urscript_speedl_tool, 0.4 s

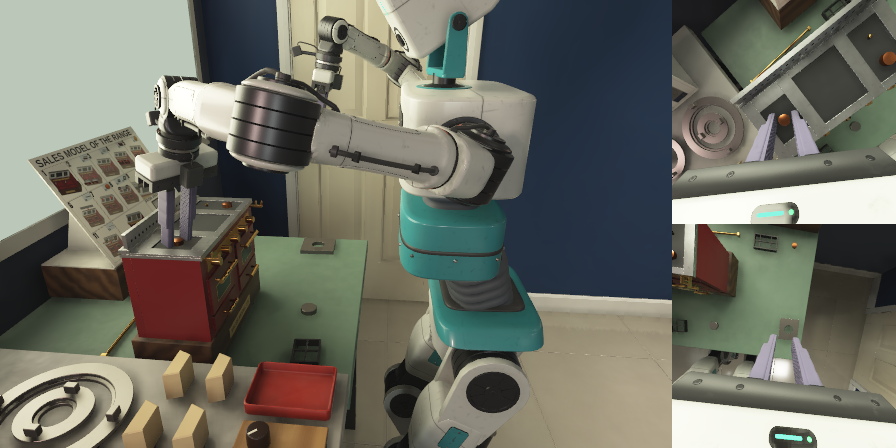R -57 228 1205, -20 98 3, 12 0 99, 28. L -294 327 739, -21 97 15, 59 1 81, 28. Base. Camera 592, 0 38 92, 100 1 0

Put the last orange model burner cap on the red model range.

speedl(in_tool([0.000, 0.000, 0.000, 0.00, 0.00, 0.00]), a=5) # right
rq_move(200) # right
speedl(in_tool([-0.001, 0.000, -0.071, 0.00, 0.00, 0.00]), a=5) # left
rq_move(200) # left
set_base([0.000, 0.000, 0.000])
